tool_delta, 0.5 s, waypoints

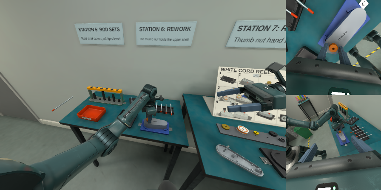R 317 217 295, -86 42 28, 35 10 93, 110. L 36 460 426, 0 100 1, 22 0 -98, 35. Base. Camera 529, 0 55 84, 100 0 0

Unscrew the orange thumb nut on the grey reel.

R500500500 L500500499500500609500 B500500500
